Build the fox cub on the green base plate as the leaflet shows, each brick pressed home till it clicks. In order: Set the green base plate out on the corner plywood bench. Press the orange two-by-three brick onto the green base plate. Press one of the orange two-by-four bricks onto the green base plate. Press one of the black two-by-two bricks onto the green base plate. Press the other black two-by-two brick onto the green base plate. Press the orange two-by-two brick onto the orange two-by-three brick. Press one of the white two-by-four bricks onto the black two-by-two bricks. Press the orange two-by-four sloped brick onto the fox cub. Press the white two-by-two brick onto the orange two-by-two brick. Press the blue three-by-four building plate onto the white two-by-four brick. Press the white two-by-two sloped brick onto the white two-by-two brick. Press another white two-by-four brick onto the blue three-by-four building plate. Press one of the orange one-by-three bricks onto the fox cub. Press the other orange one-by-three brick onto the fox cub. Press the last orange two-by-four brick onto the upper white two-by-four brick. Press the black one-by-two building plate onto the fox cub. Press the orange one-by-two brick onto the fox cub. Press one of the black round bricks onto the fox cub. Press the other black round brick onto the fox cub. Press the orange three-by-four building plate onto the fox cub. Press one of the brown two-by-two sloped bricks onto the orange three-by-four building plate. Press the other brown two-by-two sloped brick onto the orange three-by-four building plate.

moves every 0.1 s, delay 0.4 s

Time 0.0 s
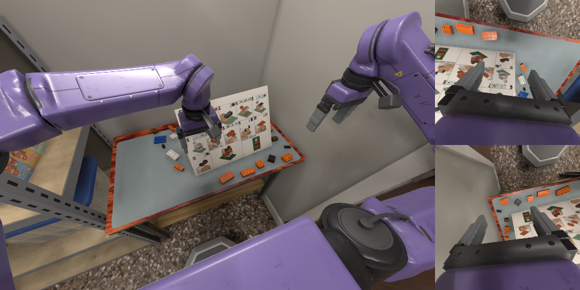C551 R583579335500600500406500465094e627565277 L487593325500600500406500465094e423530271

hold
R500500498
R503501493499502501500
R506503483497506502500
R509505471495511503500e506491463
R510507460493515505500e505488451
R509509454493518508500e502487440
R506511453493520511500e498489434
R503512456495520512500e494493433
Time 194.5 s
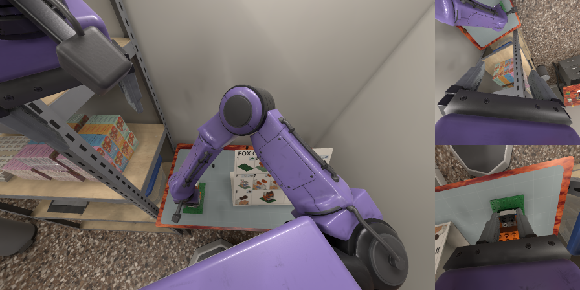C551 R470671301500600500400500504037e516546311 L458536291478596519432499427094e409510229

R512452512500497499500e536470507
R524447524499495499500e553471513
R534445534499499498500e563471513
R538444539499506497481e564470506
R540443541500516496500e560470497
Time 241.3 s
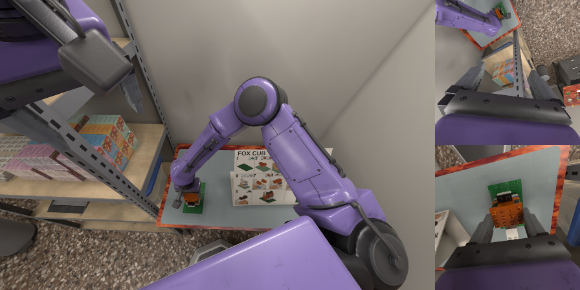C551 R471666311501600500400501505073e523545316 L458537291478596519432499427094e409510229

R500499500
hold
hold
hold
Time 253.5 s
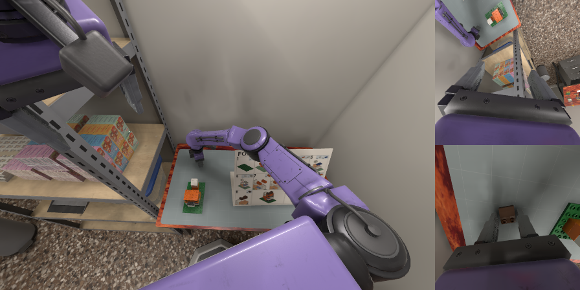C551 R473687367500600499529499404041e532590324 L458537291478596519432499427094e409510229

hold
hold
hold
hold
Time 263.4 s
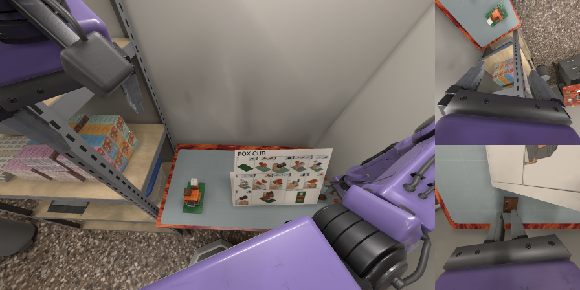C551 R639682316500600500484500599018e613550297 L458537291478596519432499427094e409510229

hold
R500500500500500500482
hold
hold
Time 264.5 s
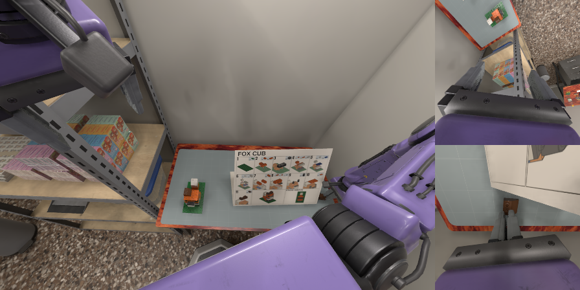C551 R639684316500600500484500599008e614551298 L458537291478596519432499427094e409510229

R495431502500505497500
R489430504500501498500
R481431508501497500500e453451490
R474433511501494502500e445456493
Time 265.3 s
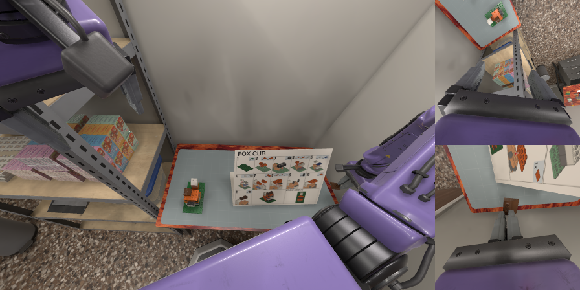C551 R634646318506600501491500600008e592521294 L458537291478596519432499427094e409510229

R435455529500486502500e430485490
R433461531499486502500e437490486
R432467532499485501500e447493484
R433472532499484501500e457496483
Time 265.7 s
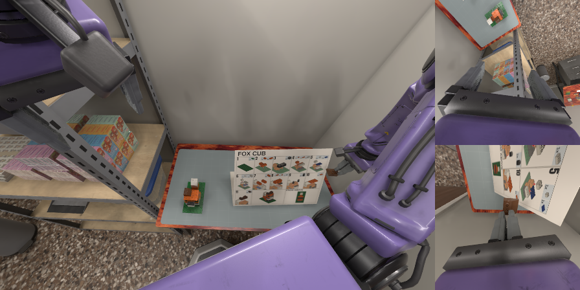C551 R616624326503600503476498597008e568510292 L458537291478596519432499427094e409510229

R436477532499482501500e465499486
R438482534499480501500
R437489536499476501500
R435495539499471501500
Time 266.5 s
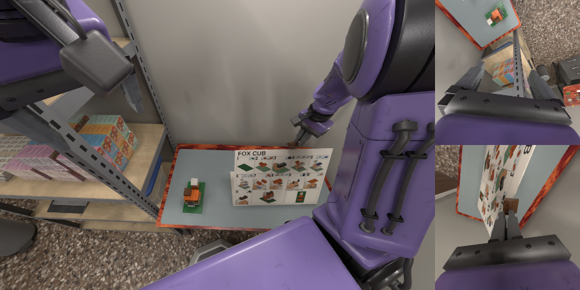C551 R573609348501600501436500577008e540508285 L458537291478596519432499427094e409510229

R436526519499462502500
R436530514499463502500
R434536510499464502500
R432541506499466502500
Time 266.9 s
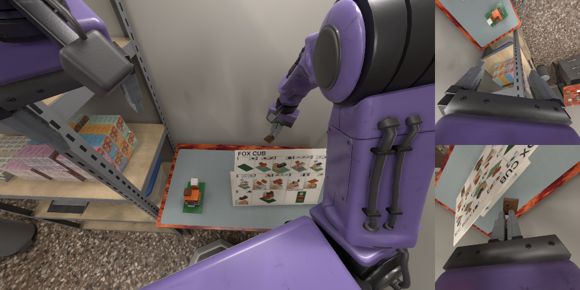C551 R551614358501600499410501543008e537511290 L458537291478596519432499427094e409510229

R432548502499469502500
R434553498500474501500
R439558494501480501500
R444562491502486500500e478535522
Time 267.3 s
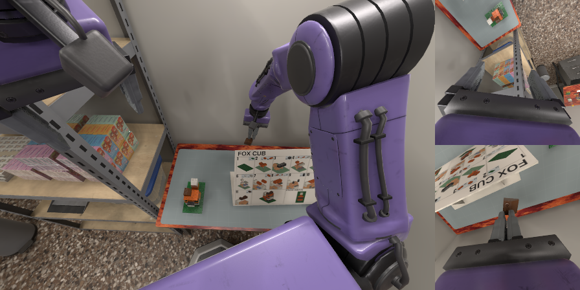C551 R530626361500600498400500504008e533517297 L458537291478596519432499427094e409510229

R449565488502492500500e481538523
R452566486502497499500e483542523
R454567485502501500500e483545521
R455565485502503501500e484548519
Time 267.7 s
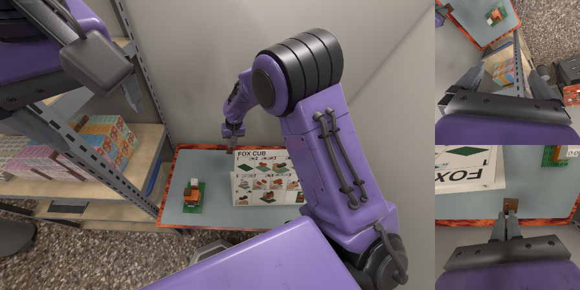C551 R510646359501600498402501481008e524527304 L458537291478596519432499427094e409510229

R459559486501504502500e486547516
R465552489501504502500e490544513
R477543493500503502500e495537511
R488534496e499529509
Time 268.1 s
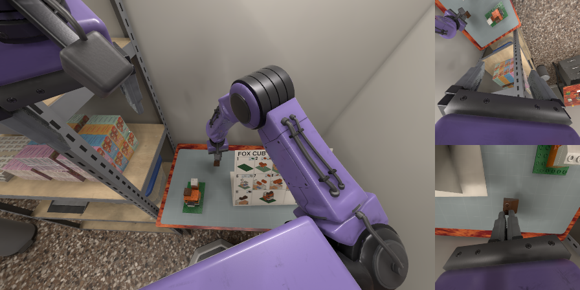C551 R495667354502600500402502482008e518542311 L458537291478596519432499427094e409510229

R496523499
R500513500
hold
R500501500
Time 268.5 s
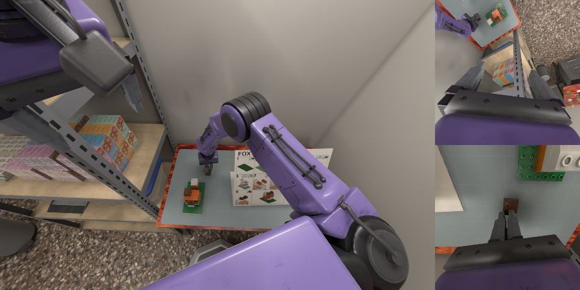C551 R488680352501600500401501485008e516555315 L458537291478596519432499427094e409510229

hold
hold
hold
R500500500500500500510
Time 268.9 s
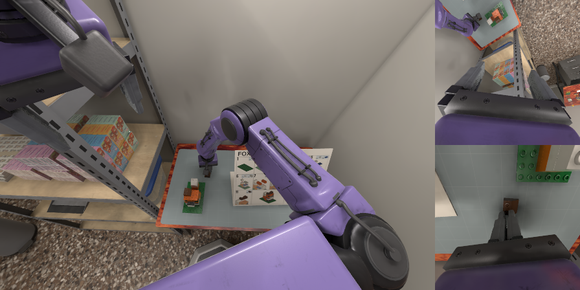C551 R488684352500600500401500485008e516558316 L458537291478596519432499427094e409510229

hold
hold
hold
hold
hold
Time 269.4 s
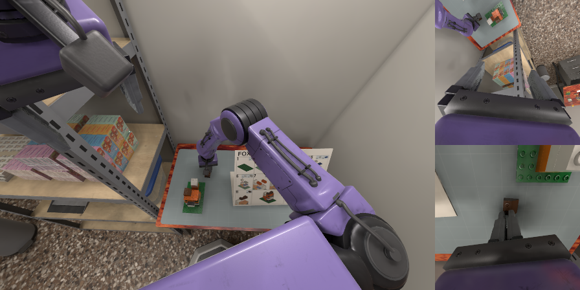C551 R488684352500600500401500485018e516558316 L458537291478596519432499427094e409510229

R500495499500486500500
R500490499500472500500
R499487498500459500500
R499489498500454500523
R499492496500452500500
R499493496500451500500
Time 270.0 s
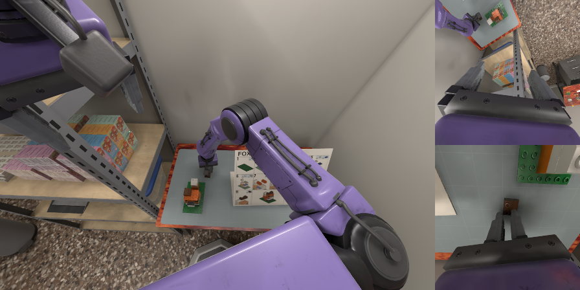C551 R488682352500600500404500473018e517557316 L458537291478596519432499427094e409510229

R499494495500451500500
R498496494500451500500
R497501493500456500500
R497506493500463500500
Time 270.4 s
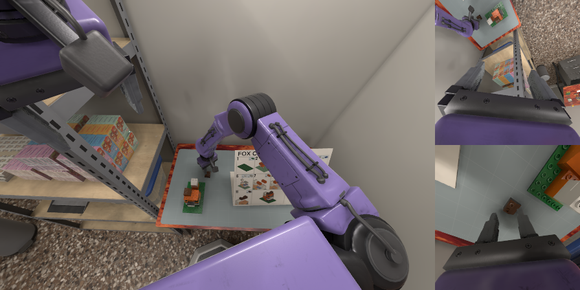C551 R487679351500600500437500422041e521554318 L458537291478596519432499427094e409510229

R498507494500476500500
hold
hold
hold
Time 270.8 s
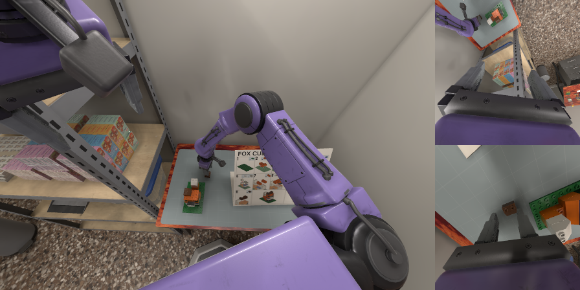C551 R487679348500600500482500402041e524554320 L458537291478596519432499427094e409510229

hold
R500505500
R500511500
R500517500
R500519501
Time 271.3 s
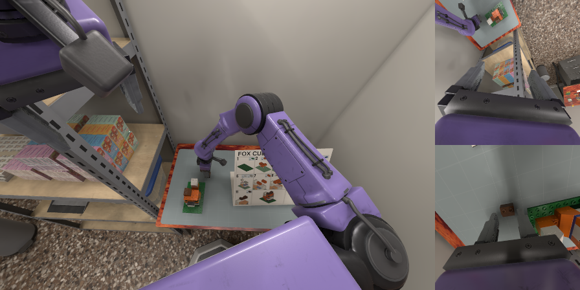C551 R486680348500600500488500401041e524555320 L458537291478596519432499427094e409510229

R500515500
R500510500
hold
hold
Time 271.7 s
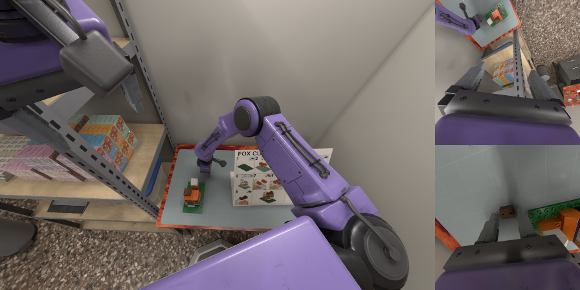C551 R486685348500600500488500401041e523559321 L458537291478596519432499427094e409510229

hold
R500500500500500500460
hold
hold
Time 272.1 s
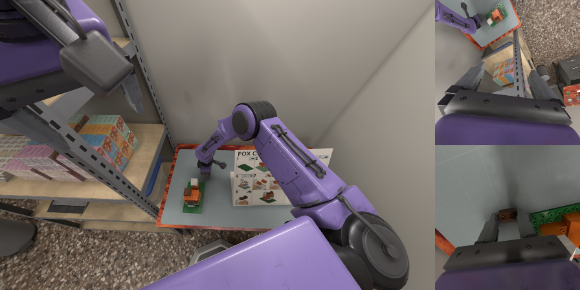C551 R486687348500600500488500401041e523561321 L458537291478596519432499427094e409510229

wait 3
R500484499
R499467497500499500500
R497448490
R494439480500498500500
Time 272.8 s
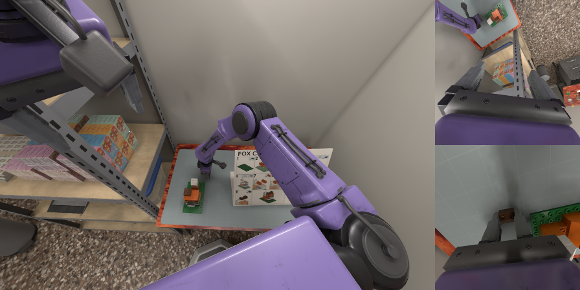C551 R486687348500600500488500401030e523561321 L458537291478596519432499427094e409510229

R490438466500497500500
R486444454499496499500e501448472
R482456442499496499500
R480469436499497499500
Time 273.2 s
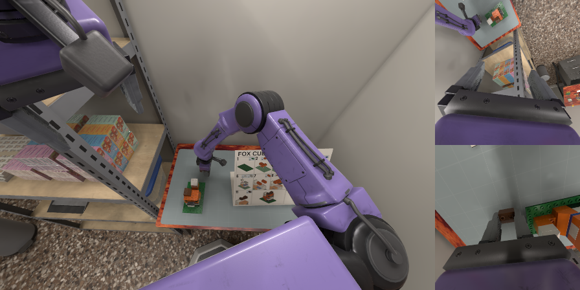C551 R485671344499600501489501401030e524549318 L458537291478596519432499427094e409510229

R481484436499497500500
R483497443
R489511460e482502486
R494520478e486512499
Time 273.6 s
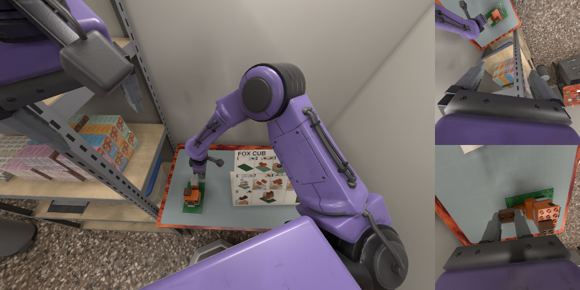C551 R479656326500600501494501400030e523532307 L458537291478596519432499427094e409510229

R497518491e492513505
Re496508505
R500503500
hold
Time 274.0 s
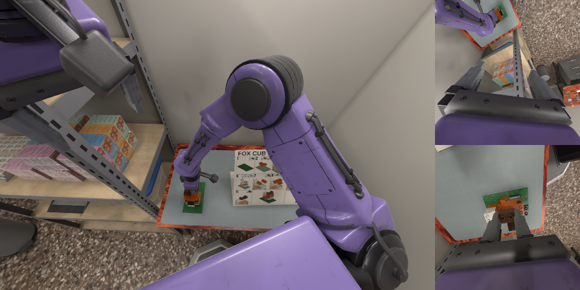C551 R476659313500600500495500400030e517531301 L458537291478596519432499427094e409510230

hold
hold
hold
hold
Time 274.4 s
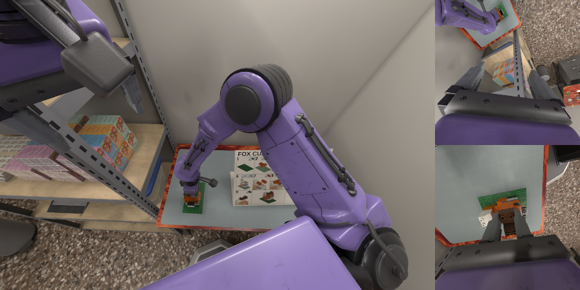C551 R476661313500600500495500400030e516533302 L458537291478596519432499427094e409510229

hold
hold
R498501500
R496502500e500504503
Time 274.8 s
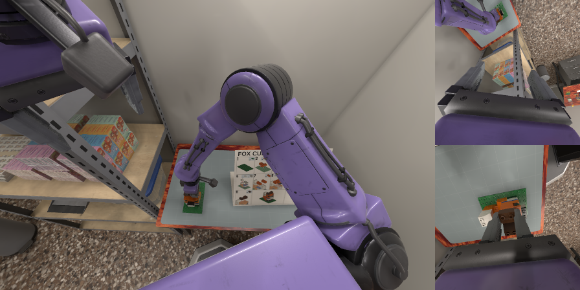C551 R476661312500600500495500400030e516533302 L458537291478596519432499427094e409510229

R496503500e501506505
R498504500e502505506
R500505500e502506506
R500507500e501506506
R500509500e499509506
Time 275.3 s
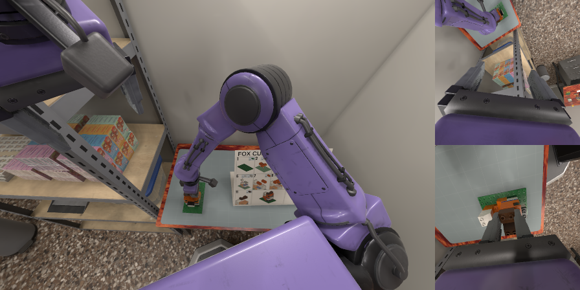C551 R475661313500600500495500400030e516534303 L458537291478596519432499427094e409510229

R500511500e498509506
R500511500e498509505
hold
hold
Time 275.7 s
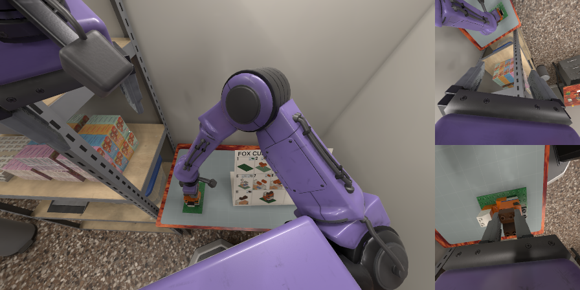C551 R475663313500600500495500400030e516535305 L458537291478596519432499427094e409510229

hold
hold
R500504500500500500500
R500500500500500500510
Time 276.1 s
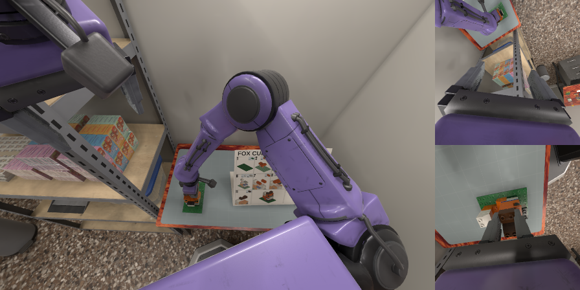C551 R474663313500600500495500400030e516536306 L458537291478595520432499427094e408510230

R500499500500500500507
hold
hold
hold
hold
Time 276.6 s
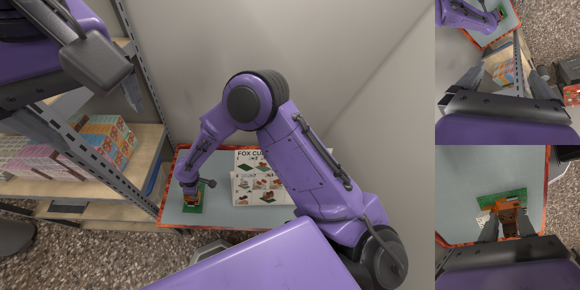C551 R475663312500600500495500400037e517536305 L458537291478596519432499427094e409510229

hold
hold
hold
hold
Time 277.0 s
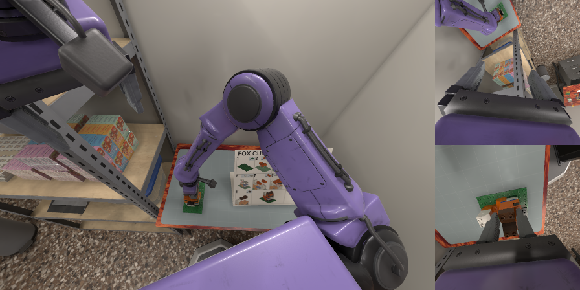C551 R475663313500600500495500400037e517535305 L458537291478596519432499427094e409510229

R500483500
R500464501500502500500
R501442503500509500500
R505431506500518500540
R511425514500526500540
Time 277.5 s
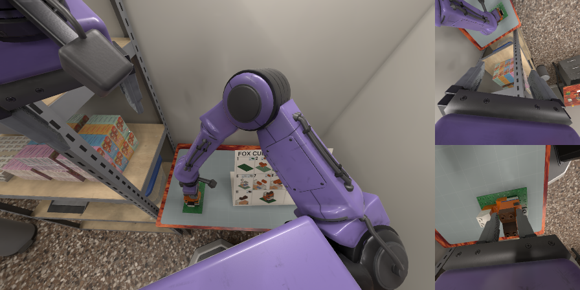C551 R475663313500600500495500400037e517535305 L458537291478596519432499427094e409510229

R517425522499531499538
R524434533499533499500
R529447542499531500500e540481493
R531468545499526500500e532491501
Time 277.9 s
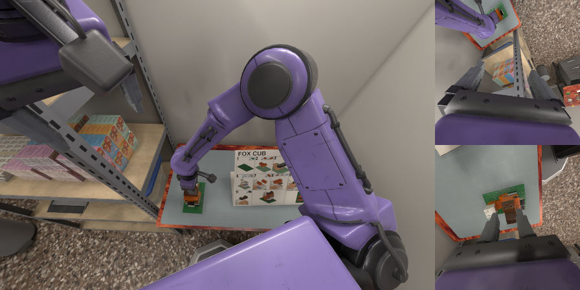C551 R476641315500600501479501402073e528522300 L458537291478596519432499427094e409510229

R529486542500519500500e522499507
R521498528500511499500
hold
R503500504
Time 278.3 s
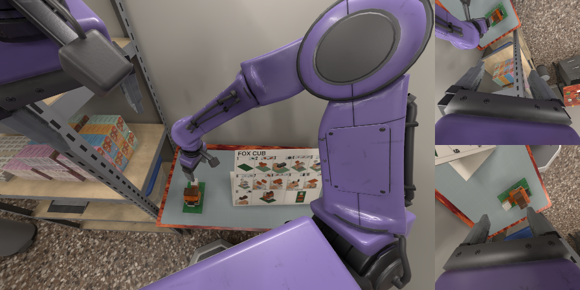C551 R484622327499600500447500416079e542514297 L458537291478596519432499427094e409510229

hold
hold
hold
hold
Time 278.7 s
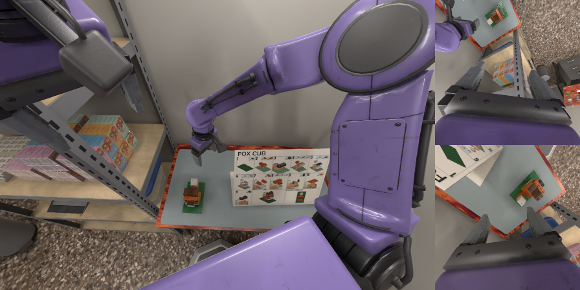C551 R489621334500600500439500421079e545514298 L458537291478596519432499427094e409510229

hold
hold
hold
hold
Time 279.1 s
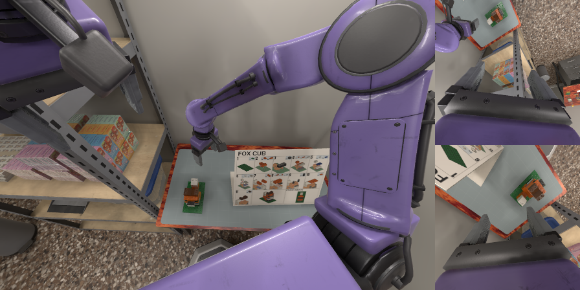C551 R489621334500600500439500421079e545514298 L458537291478596519432499427094e409510229

hold
hold
hold
hold
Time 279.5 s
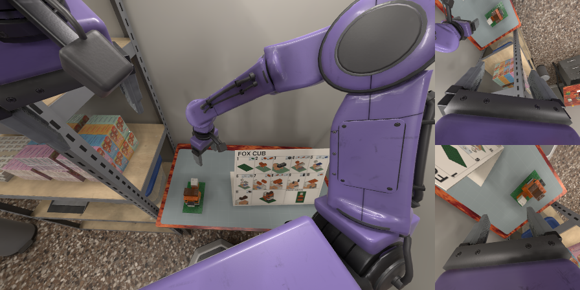C551 R489621334500600500439500421079e545514299 L458537291478596519432499427094e409510229

hold
hold
hold
hold
